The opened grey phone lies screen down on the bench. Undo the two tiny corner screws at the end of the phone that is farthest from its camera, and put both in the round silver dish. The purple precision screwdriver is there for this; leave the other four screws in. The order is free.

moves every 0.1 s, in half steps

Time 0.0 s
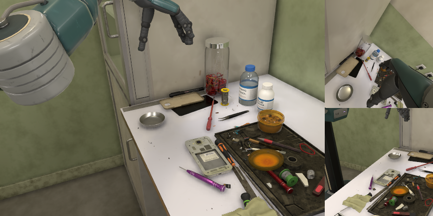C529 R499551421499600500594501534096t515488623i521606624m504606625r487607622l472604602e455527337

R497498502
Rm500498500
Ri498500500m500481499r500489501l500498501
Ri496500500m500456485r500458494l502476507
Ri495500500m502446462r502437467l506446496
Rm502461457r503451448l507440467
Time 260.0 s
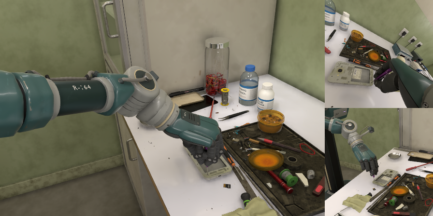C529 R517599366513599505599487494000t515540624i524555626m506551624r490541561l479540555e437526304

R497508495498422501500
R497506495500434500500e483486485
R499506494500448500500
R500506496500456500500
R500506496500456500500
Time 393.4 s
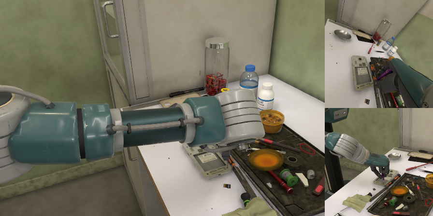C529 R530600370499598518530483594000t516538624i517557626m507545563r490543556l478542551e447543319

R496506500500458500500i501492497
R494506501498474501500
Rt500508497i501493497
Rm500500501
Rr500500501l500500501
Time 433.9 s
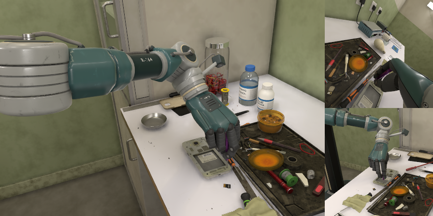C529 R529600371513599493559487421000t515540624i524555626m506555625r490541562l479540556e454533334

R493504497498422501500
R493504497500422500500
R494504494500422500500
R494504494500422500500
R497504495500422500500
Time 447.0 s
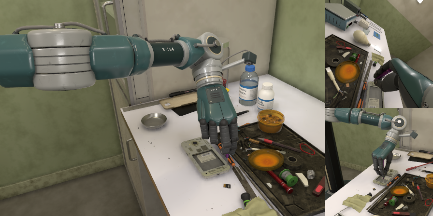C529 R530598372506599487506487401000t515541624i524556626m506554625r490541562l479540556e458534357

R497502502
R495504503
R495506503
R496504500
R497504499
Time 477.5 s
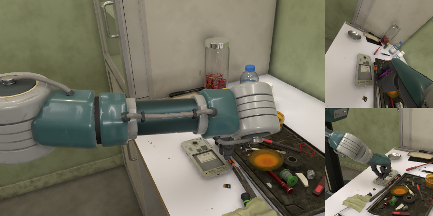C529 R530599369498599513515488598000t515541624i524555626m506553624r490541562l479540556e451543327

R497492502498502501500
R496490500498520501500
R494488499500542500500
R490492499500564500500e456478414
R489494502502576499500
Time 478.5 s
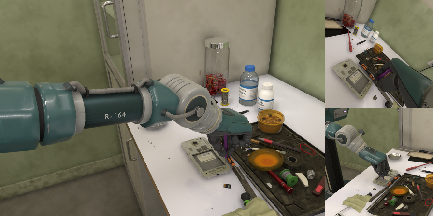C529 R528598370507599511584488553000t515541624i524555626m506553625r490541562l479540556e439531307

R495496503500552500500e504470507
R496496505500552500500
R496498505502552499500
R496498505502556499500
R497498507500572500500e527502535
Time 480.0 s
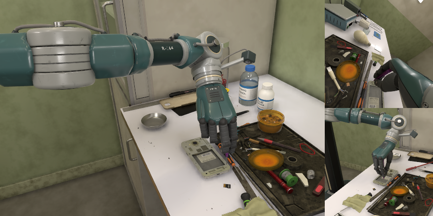C529 R530598372506599488502488401000t515541624i524555626m506553625r490541562l479540556e458534356

R496500500500504500500
R496498500500490500500
hold
hold
hold
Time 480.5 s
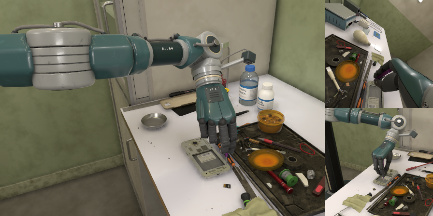C529 R530598372507599488506488401000t515541624i524555626m506553625r490541562l479540556e458534356

hold
R497498499
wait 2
R497502499
R497506499
R497506499
R496504500
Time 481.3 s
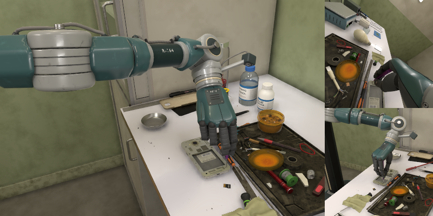C529 R530599372506599488506488401000t515541624i524555626m506553625r490541562l479540556e458535356

R496502500
R496502500
hold
hold
R498502501500496500500
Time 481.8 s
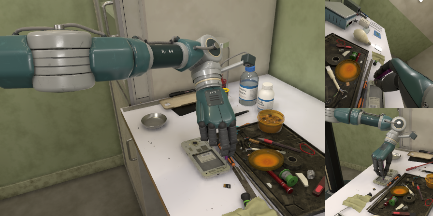C529 R529599372507599488506488401000t515541624i524555626m506553625r490541562l479540556e458535356

R498502501500492500500
R496502500500484500500
R496502500500474500500
R494504499498452501500e494482442
R493504497498434501500
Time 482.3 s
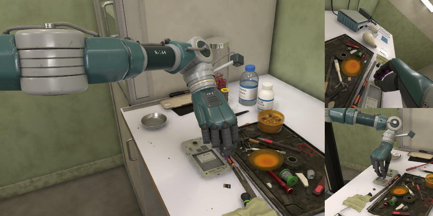C529 R529600372509599489531487406000t515541624i524555626m506553624r490541562l479540556e458533349

R491504496500424500500
R492504495500424500500e475480412
R492504495500422500500e472484414
R492504495498422501500e470492418
R494504494498422501500e463494419
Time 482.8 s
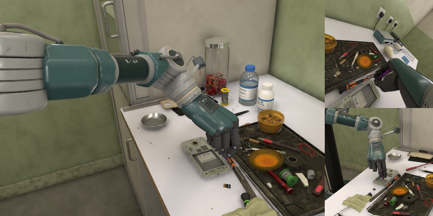C529 R528599371513599497582487444000t515541624i524555626m506553624r490541562l479540556e451528327

R495506496500422500500e462500425
R494504494500422500500
R496504493500422500500
R497506495498422501500e467502452
R497506495498424501500
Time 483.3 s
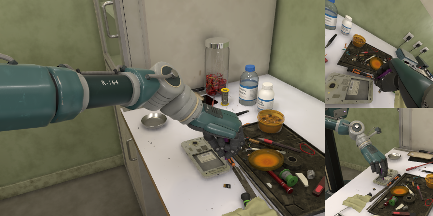C529 R528599371512599505599488507000t515541624i524556626m506553625r490541562l479540556e442527311

R497506495500434500500e486492481
R497506495500444500500
R498504497500452500500
R500506496498454501500
R501506497498454501500
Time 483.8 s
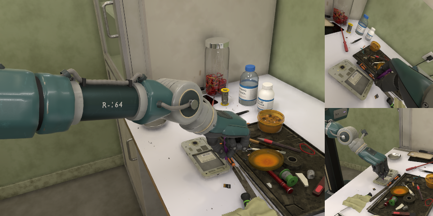C529 R528599370508599510586488550000t515541624i524556626m506553625r490541562l479540556e440526308

R499506498500452500500
R499506498500448500500
R500506496498438501500e513568520
R501506497498430501500
R501506497501424502500
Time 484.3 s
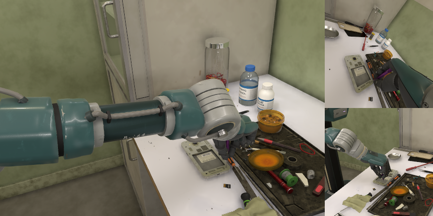C529 R529599369502599512550488586000t515542624i525556627m506553625r490541562l479540556e442538312

R500506500500428500500
R499506503500440500500
R497506502500458500500
hold
R494504501498492501500
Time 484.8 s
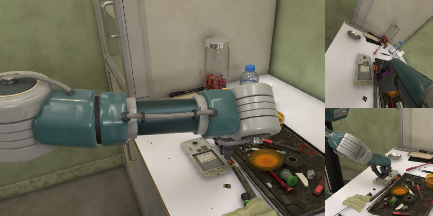C529 R530599369498599513516487598000t515541624i524555626m506553624r490541562l479540556e451543328

hold
hold
hold
R496498500
R497492502500504500500
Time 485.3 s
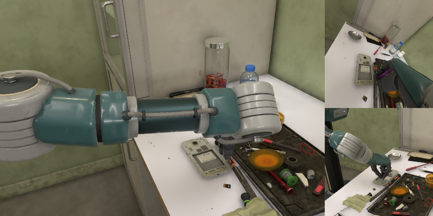C529 R530599369497599513515488598000t515541624i524556626m506553625r490541562l479540556e451543328

R497490502500522500500
R494488501500542500500e468484430
R490492499499562498500
R489496502499576498500
R490496504502576499500e463466441
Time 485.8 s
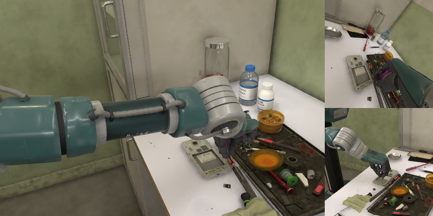C529 R529598369503599511557489581000t515541624i524556626m506553625r490541562l479540556e443538312

R494496506502566499500e476460465
R496496505502556499500
R494498506502550499500
R493498504500550500500
R493498504500552500500
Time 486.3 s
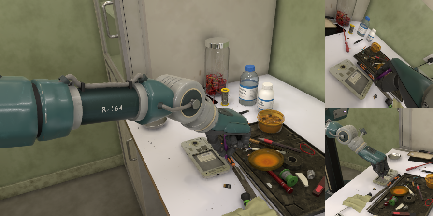C529 R528598370508599509588488546000t515541624i524556626m506553625r490541562l479540556e439529307

R496498505500554500500
R496498505502556499500
R497498507502560499500
R497498507502576499500
R498498508500592500500
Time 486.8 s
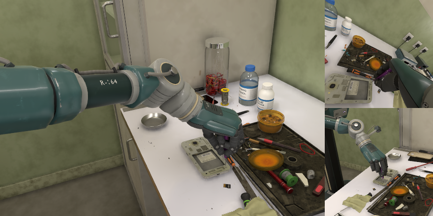C529 R528598370513599504599488492000t515541624i524556626m506553625r490541562l479540556e442528310

R501498509500604500500
R501498509500608500500e553504596
R501498509500608500500e553510611
R501496506500608500500e547512619
R501498506500608500500
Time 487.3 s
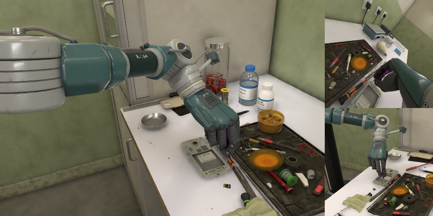C529 R529598372512599493554488417000t515541624i524556626m506553625r490541562l479540556e454530333

R503498505500604500500
R501500506501588502500
R498500504501566502500
hold
R496498500500500500500
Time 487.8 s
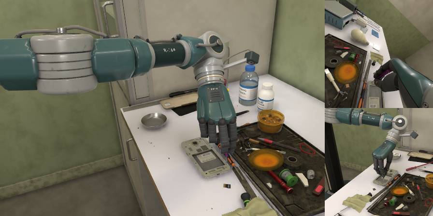C529 R530598372506599488501488401000t515541624i524556626m506553625r490541562l479540556e458536358

hold
hold
hold
hold
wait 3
R496502500
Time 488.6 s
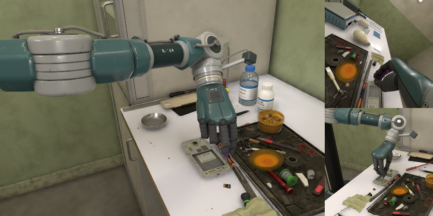C529 R530598372506599488505488401000t515541624i524556626m506553625r490541562l479540556e458536356

R496504500
R497506499
R497504499
R497504502
R497502502
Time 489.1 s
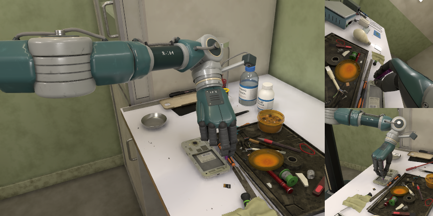C529 R529599372506599488505488401000t515541624i524556626m506553625r490541562l479540556e458537356

hold
hold
hold
R497498499
R497494499e500494504
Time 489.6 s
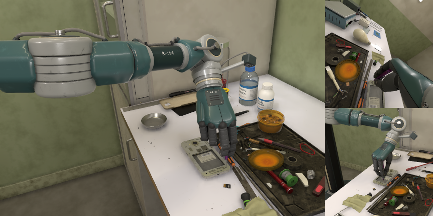C529 R529599372506599488505488401000t515541624i524556626m506553625r490541562l479540556e458537356

R498494501
hold
R497500502
R497502502
R496502500
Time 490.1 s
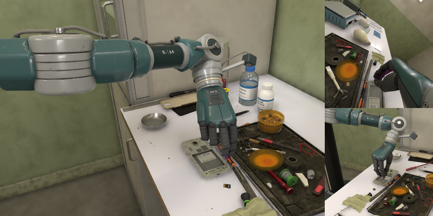C529 R530599372506599488505488401000t515541624i524556626m506553625r490541562l479540556e458536357

R496502500
hold
hold
R497500502500496500500
R497502502500490500500
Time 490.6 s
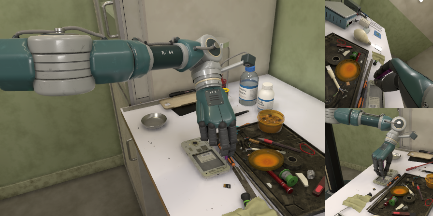C529 R529599372506599488507488401000t515541624i524556626m506553625r490541562l479540556e458536356

R496502500500482500500
R494504499500472500500
R494504499498454501500
R493504497498436501500e489480422
R492504495500426500500
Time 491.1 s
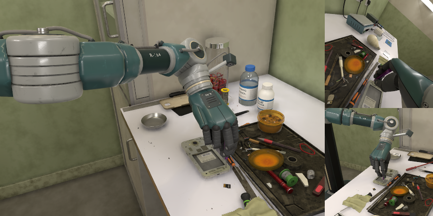C529 R529599372510599491542487410000t515541624i524555626m506553624r490541562l479540556e457533344

R491504496500422500500
R492504495500422500500
R492504495498422501500e466488415
R494504494498422501500e465492422
R495506496500422500500e463498426
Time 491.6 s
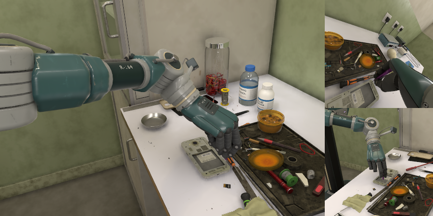C529 R528599371513599499589488456000t515541624i524556626m506553625r490541562l479540556e449530323

R497506495500422500500
R496506493500422500500
R497506495498422501500
R497506495498424501500
R497506495500432500500
